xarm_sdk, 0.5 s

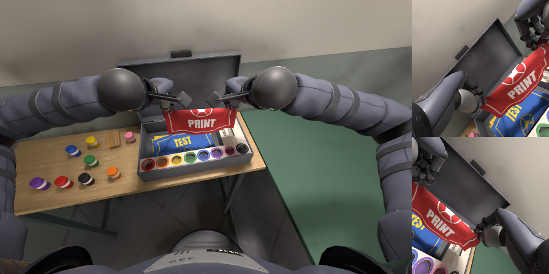R 500 -79 234, 26 1 -97, 94 22 25, 0, tips 12 46 123, 23 53 126, 3 56 126, -13 47 122, -28 49 109. L 495 113 235, 25 1 -97, -96 16 -25, 0, tips 15 -39 124, 21 -52 126, 4 -48 124, -12 -47 122, -28 -49 109. Base. Head 0 52. Camera 125 0 556, 62 0 -79, 0 -100 0
right.set_servo_cartesian([500.3, -79.0, 233.8, 165.4, 2.7, 102.4])
right.set_gripper_position(0)
right.move_thumb(11.9, 45.7, 123.4)
right.move_index(23.4, 52.7, 125.6)
right.move_middle(2.9, 55.6, 126.1)
right.move_ring(-12.6, 46.9, 121.5)
right.move_little(-27.9, 49.1, 109.3)
left.set_servo_cartesian([494.9, 112.7, 234.5, -165.6, 2.8, -98.7])
left.set_gripper_position(0)
left.move_thumb(15.2, -38.9, 124.4)
left.move_index(21.3, -51.5, 126.0)
left.move_middle(3.5, -48.5, 123.9)
left.move_ring(-12.3, -46.5, 121.9)
left.move_little(-28.0, -48.7, 109.4)
base.move(0.0, 0.0, 0.0)
head.move(0.0, 52.0)

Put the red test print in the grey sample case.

right.set_servo_cartesian([536.2, -26.7, 227.8, 165.2, 2.8, 108.0])
right.move_thumb(19.9, 78.0, 104.4)
right.move_index(18.9, 33.4, 116.3)
right.move_middle(4.5, 44.1, 120.7)
right.move_ring(-12.6, 47.7, 121.5)
right.move_little(-27.8, 49.7, 109.3)
left.set_servo_cartesian([511.5, 163.9, 227.6, -165.1, 2.8, -93.1])
left.move_thumb(20.4, -74.7, 105.4)
left.move_index(18.7, -29.4, 115.5)
left.move_middle(5.2, -41.4, 120.2)
left.move_ring(-12.3, -47.1, 121.9)
left.move_little(-27.7, -49.3, 109.4)
head.move(-0.2, 52.0)
